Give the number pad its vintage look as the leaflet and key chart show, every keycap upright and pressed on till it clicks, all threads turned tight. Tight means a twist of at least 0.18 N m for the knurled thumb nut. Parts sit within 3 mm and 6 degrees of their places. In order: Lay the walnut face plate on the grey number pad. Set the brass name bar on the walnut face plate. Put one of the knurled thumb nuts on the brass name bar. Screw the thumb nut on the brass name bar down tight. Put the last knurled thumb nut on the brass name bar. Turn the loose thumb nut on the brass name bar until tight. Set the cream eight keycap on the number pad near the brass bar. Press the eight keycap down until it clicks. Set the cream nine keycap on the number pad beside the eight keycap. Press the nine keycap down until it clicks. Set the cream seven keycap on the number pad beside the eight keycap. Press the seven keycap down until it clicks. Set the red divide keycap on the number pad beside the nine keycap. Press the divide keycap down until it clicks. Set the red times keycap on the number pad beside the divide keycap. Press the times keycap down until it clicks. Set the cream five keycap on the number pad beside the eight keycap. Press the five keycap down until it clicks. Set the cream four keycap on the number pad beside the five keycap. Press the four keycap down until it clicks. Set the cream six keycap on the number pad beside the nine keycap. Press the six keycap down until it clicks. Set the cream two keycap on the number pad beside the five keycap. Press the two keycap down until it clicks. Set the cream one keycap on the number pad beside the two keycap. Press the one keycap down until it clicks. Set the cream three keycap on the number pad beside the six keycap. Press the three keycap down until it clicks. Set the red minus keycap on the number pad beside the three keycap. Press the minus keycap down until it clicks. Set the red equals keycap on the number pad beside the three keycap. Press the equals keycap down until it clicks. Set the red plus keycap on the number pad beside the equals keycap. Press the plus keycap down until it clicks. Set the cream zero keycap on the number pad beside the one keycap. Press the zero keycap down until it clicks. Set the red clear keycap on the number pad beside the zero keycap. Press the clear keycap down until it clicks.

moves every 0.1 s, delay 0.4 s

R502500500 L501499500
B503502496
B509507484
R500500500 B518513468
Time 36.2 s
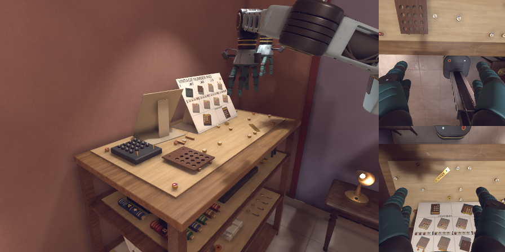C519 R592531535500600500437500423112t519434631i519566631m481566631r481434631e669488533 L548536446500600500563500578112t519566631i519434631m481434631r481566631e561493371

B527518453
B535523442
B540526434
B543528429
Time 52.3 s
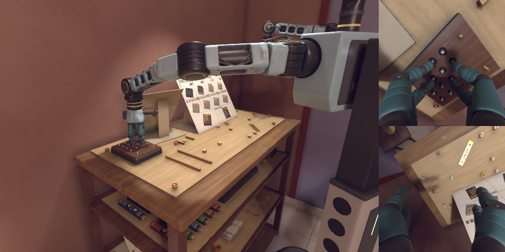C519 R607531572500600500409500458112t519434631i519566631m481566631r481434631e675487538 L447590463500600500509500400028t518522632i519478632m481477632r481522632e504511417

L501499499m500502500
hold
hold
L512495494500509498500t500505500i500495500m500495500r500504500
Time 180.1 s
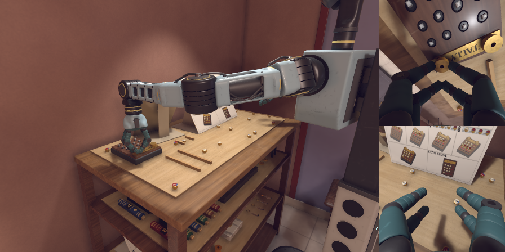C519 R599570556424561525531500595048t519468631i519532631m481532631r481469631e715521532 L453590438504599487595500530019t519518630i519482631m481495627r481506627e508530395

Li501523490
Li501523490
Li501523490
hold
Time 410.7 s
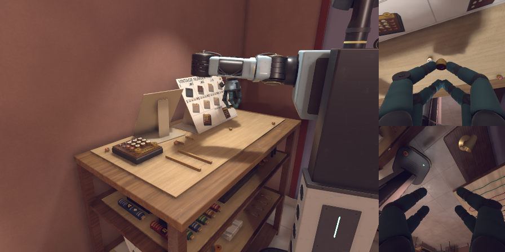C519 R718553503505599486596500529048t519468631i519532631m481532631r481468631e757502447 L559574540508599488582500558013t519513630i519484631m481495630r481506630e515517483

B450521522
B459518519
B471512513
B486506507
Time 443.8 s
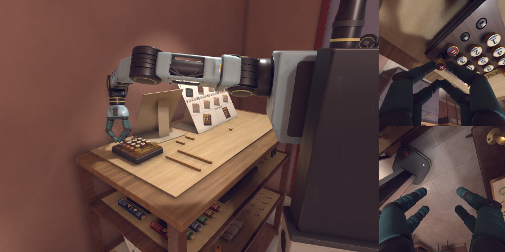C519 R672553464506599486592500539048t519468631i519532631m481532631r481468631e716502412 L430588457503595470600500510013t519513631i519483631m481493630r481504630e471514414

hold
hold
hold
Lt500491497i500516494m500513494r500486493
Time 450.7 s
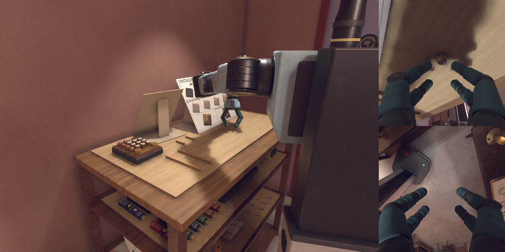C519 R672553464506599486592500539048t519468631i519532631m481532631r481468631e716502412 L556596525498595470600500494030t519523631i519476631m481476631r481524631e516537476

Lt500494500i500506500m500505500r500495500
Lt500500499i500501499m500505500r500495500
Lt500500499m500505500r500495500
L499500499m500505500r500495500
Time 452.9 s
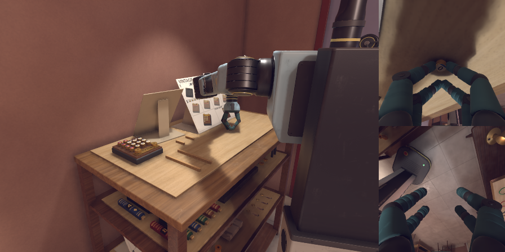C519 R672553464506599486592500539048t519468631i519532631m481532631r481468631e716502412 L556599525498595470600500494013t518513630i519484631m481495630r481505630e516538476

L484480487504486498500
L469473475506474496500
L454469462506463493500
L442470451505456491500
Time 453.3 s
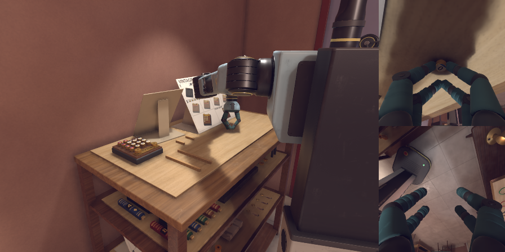C519 R672553464506599486592500539048t519468631i519532631m481532631r481468631e716502412 L555598525499595470600500495013t518513630i519484631m481495630r481505630e516538476

L436473445503454490500
L435477441501456491500
L435481440498459491500
L435485440496463492500
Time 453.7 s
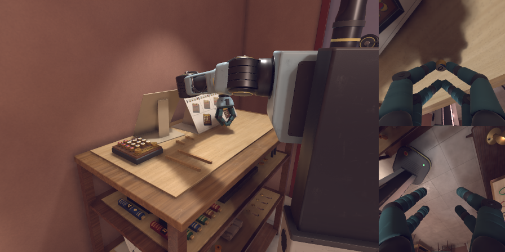C519 R672553464506599486592500539048t519468631i519532631m481532631r481468631e716502412 L546590517511597478597494525013t518513630i519484631m481495630r481505630e500536468

L434488440495465493500
L433491442494468493500e494456418
L432493443494470494500e503464425
L429495446494472495500e509472435
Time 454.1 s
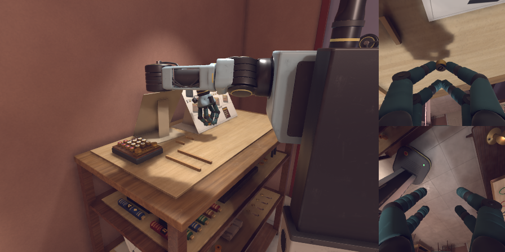C519 R672552464506599486592500539048t519468631i519532631m481532631r481468631e716502412 L525583499529595491573484567013t518513630i519484631m481495630r481505630e476525440

L427497449493473496500e511479447
L423499455493474497500e510486463
L421501463492476499500e506494479
L417504479493479502500
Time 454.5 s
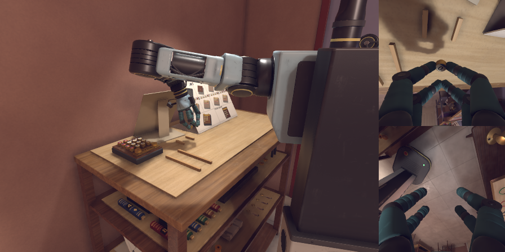C519 R672552464506599486592500539048t519468631i519532631m481532631r481468631e716502412 L503580481539592498543484589013t518513630i519484631m481495630r481505630e472509412

L417507495493482505500
L422510513493486508500
L432512525494490509500
L449513528495494509500
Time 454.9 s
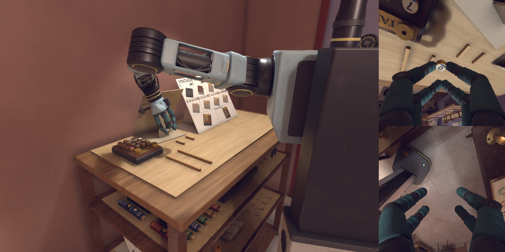C519 R672552464506599486592500539048t519468631i519532631m481532631r481468631e716501412 L481580469542591502518489598013t518513630i519484631m481495630r481505630e475504397

L466513524497497507500
L482509515
L492505507
hold
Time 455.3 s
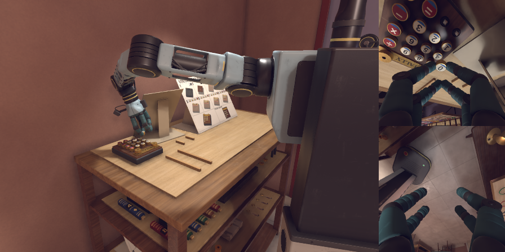C519 R672552464506599486592500539048t519468631i519532631m481532631r481468631e716502412 L453583472535594502500498600013t518513630i519484631m481495630r481505630e472507406

hold
hold
L501499499500500501500
L501499499t500489496i500520491
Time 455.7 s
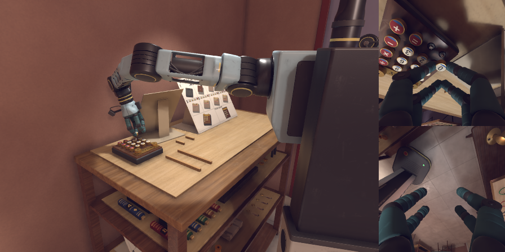C519 R672553464506599486592500539048t519468631i519532631m481532631r481468631e716502412 L447586477531595501499500600013t518513630i519484631m481495630r481505630e471512416

hold
hold
hold
L500501500
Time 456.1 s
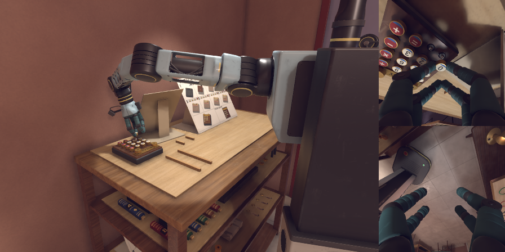C519 R672553464506599486592500539048t519468631i519532631m481532631r481468631e716502412 L447587477530595500499500600013t518513630i519484631m481495630r481505630e471512416

L499504501501499500500
L499507501
L500509500
L501509499
L501508499
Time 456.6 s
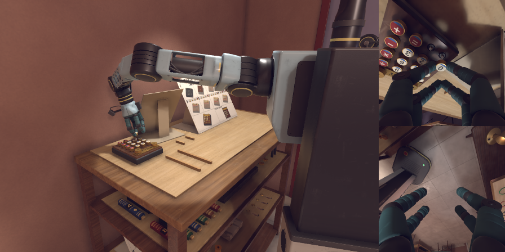C519 R672552464506599486592500539048t519468631i519532631m481532631r481468631e716502412 L446587477530595501499500600013t518513630i519484631m481495630r481505630e471512416

L501505499
hold
hold
L500500499
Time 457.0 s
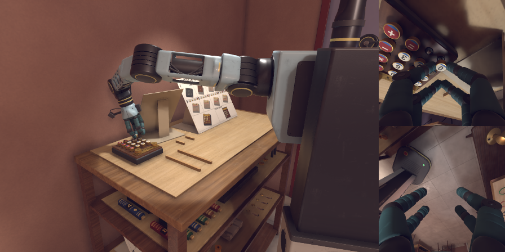C519 R672553464506599486592500539048t519468631i519532631m481532631r481468631e716502412 L446589478530595501498499600013t518513630i519484630m481495630r481505630e471513417

hold
hold
Lt500494498i500510496m500508496r500492496
L501498499t501500500i500499500m500501500r500501500
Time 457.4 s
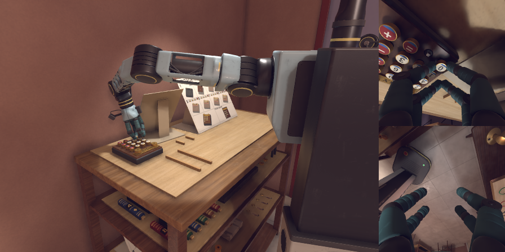C519 R672553464506599486592500539048t519468631i519532631m481532631r481468631e716502412 L446591478530595501498499600013t518513630i519484630m481495630r481505630e471513417

Lt500502500i500498500m500498500r500502500
L500497499t500504500i500496500m500496500r500504500
L500495499t500509500i500492500m500486500r500512500
L501493499i500492500r500513500
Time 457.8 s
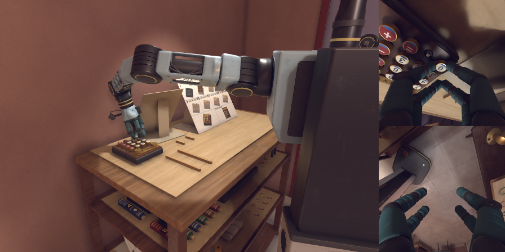C519 R672553464506599486592500539048t519468631i519532631m481532631r481468631e716502412 L446591478530595501498499600014t518514631i519484631m481494630r481506630e471513417

L501489500t500504500i500497500m500488501r500511501
L501487501i500502500
L501488507
L502492512i500502500r500502500
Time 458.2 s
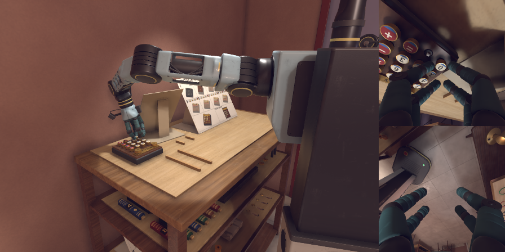C519 R672552464506599486592500539048t519468631i519532631m481532631r481468631e716502412 L446590478530595501498499600026t519520631i519478631m481487630r481513630e471513417

L502496514
L502499512r500501500
L502501507
L502504503500500500500
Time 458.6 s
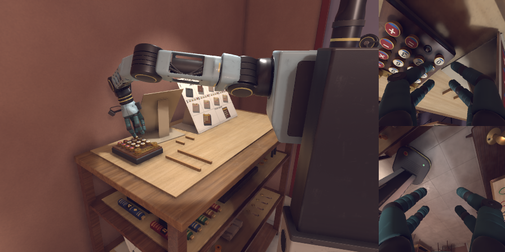C519 R672552464506599486592500539048t519468631i519532631m481532631r481468631e716502412 L446587479530595501498499600028t519522631i519478631m481479631r481521631e471512417

L503513500
L504521499
L503520499
L502515500i500498502
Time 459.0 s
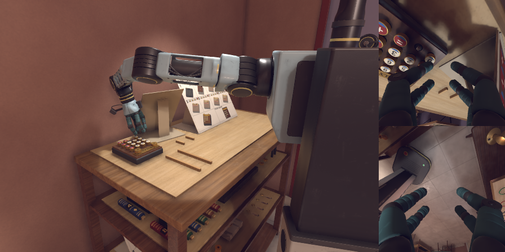C519 R671553464506599486592500539048t519468631i519532631m481532631r481468631e716502412 L446587483530595502498499600028t519522631i519478631m481479631r481522631e471514420

L500498502i500496504
L498482503i500493506
L498479503i500493506
Li500496503
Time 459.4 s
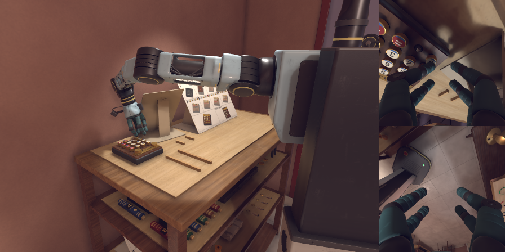C519 R673553463506599487592500539048t519468631i519532631m481532631r481468631e716501412 L447589482529596501497500600023t519522631i519482627m481479631r481522631e471515422

L502489497i500501500
hold
Li500502498
Li500501499
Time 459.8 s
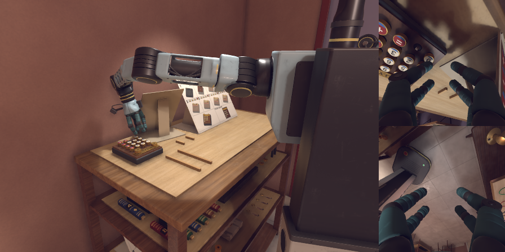C519 R671553465506599486592499539048t519468631i519532631m481532631r481468631e716502412 L446585484530595501498500600030t519522631i519476632m481479631r481522631e471514421

hold
L502498498t500506500i500494500m500493500r500506500
L509492491500500498500r500507500e499499490
L518485483500500495500e499494481
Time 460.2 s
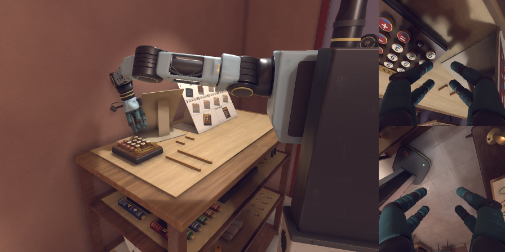C519 R672552464506599486592500539048t519468631i519532631m481532631r481468631e716502412 L447584483530595501498499600028t519522631i519478631m481479631r481522631e471513420

L532480472499500491500r500503500
L546479464498501487500
L560481461498501485500
L570485464497500484500
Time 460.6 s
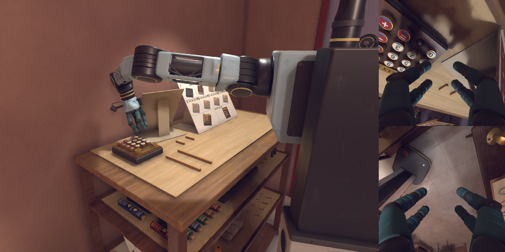C519 R672553464506599486592500539048t519468631i519532631m481532631r481468631e716502412 L448583482531595501498500600037t519527631i519474631m481473631r481527631e471513419

L577491474497500484500
L581497487498500486500
L582503501498499490500e502499491
L582507513498498494500e499502503
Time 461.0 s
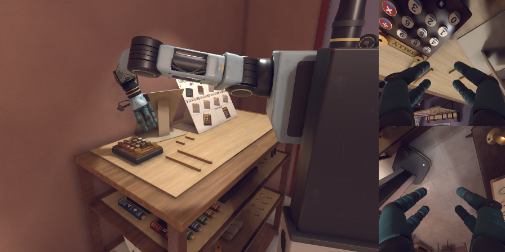C519 R672552464506599486592500539048t519468631i519532631m481532631r481468631e716502412 L460577473541591500499501600040t519528631i519472631m481472631r481528631e472508407

L581509522498497497500e495507515
L580509528498496500500
L579508531499494503500
L579507532499492505500
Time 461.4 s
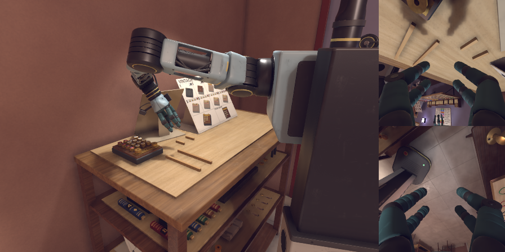C519 R672552464506599486592500539048t519468631i519532631m481532631r481468631e716502412 L485576467554584498498503600040t519528631i519472631m481472631r481528631e474504398

L580505532499491507500
L581503531499489508500
L582501531499488509500
L583499530500486510500
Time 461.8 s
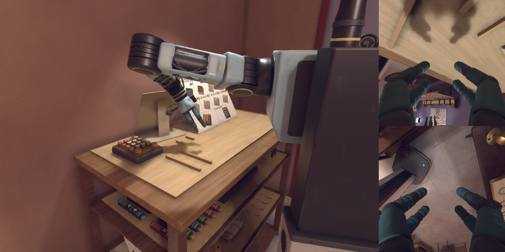C519 R672553464506599486592500539048t519468631i519532631m481532631r481468631e716501412 L514579477553585498493506600040t519528631i519472631m481472631r481528631e473506405

L583497529500485511500
L583495528501483512500e539558585
L579494527501483512500
L574494524502484512500
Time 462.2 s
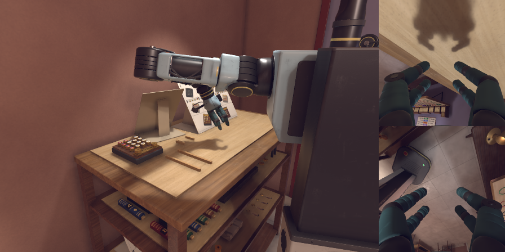C519 R672553464506599486592500539048t519468631i519532631m481532631r481468631e716501412 L540581487544590501482508598040t519528631i519472631m481472631r481528631e472513423

L560496518502487510500
L545498512502490507500
L527499506502493504500
hold
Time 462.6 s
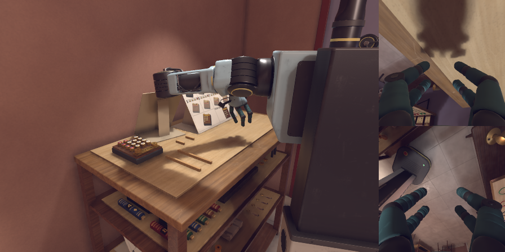C519 R672553464506599486592499539048t519468631i519532631m481532631r481468631e716502412 L565580496531595507465505593040t519528631i519472631m481472631r481528631e481532449

hold
hold
hold
hold
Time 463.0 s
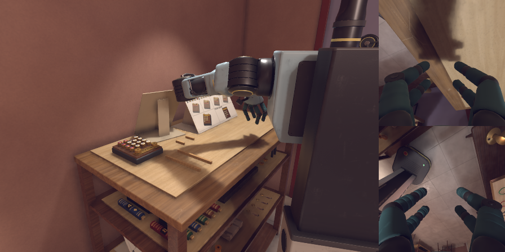C519 R672553464506599486592500539048t519468631i519532631m481532631r481468631e716502412 L579579501522597511454500589040t519528631i519472631m481472631r481528631e497539465

B503498503
B512492512
B525484524
B537477535
B545473542
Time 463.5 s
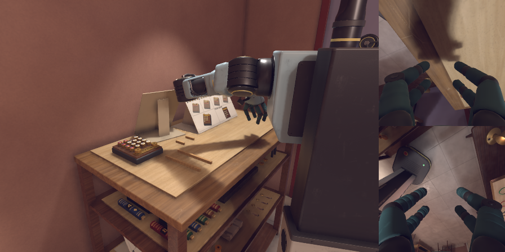C519 R672553464506599486592500539048t519468631i519532631m481532631r481468631e716502412 L580579501522597512454500589040t519528631i519472631m481472631r481528631e498539465

B548471545
B546473543
B539477537
B528483527
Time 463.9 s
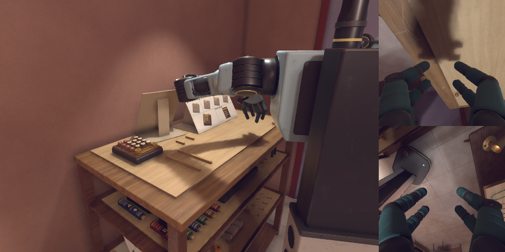C519 R673552476507599487589499545048t519468631i519532631m481532631r481468631e722502427 L579579507521597514448500585040t519528631i519472631m481472631r481528631e501539467

B514491514
hold
hold
hold
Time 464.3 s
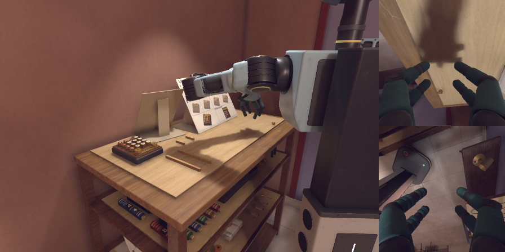C519 R678553504508599487583500556048t519468631i519532631m481532631r481468631e730502460 L580580523519597515438500578040t519528631i519472631m481472631r481528631e506539472

hold
hold
hold
hold
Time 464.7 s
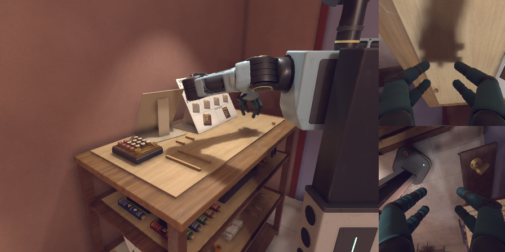C519 R677552507509599488582500558048t519468631i519532631m481532631r481468631e731502466 L579579524519597516436500577040t519528631i519472631m481472631r481528631e506539472

hold
hold
hold
hold
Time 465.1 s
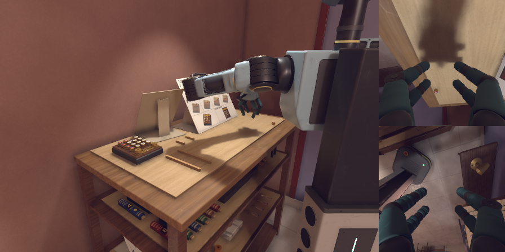C519 R677553508509599488582500558048t519468631i519532631m481532631r481468631e731502466 L579580525519597516436500577040t519528631i519472631m481472631r481528631e507539472

L511501507
L523502514
L538504524
L549506531
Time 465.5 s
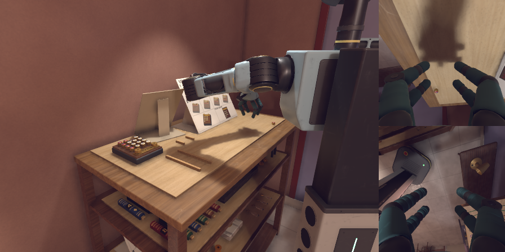C519 R677552508509599488582500558048t519468631i519532631m481532631r481468631e731502466 L579579524519597516436500577040t519528631i519472631m481472631r481528631e507539472

L556507536
L559507538501501500500
L560507538
L559507537
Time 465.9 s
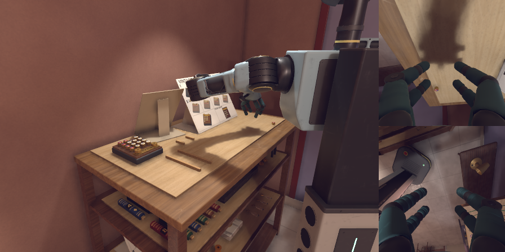C519 R677552508509599488582500558048t519468631i519532631m481532631r481468631e731502466 L585580528519597516436500577040t519528631i519472631m481472631r481528631e512540478

L557511536
L553514533
L540519525
L525521516
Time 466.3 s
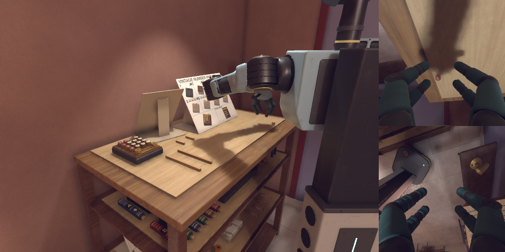C519 R677553508509599488582500558048t519468631i519532631m481532631r481468631e731502466 L604583541519597515437501577040t519528631i519472631m481472631r481528631e531542490

L512516507
hold
L500503500
hold
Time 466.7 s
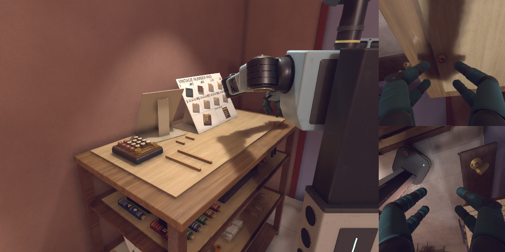C519 R677553508509599488582500558048t519468631i519532631m481532631r481468631e731502466 L620586551519597515437501578040t519528631i519472631m481472631r481528631e551541496

hold
hold
hold
hold
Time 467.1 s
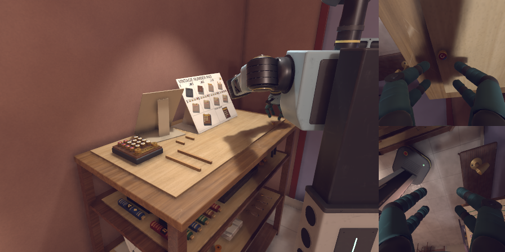C519 R677553508509599488582500558048t519468631i519532631m481532631r481468631e731502466 L624591554519597516437500577040t519528631i519472631m481472631r481528631e555542496

L497499499
hold
hold
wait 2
L500509499500501500500t500496500i500506500m500505500r500495500
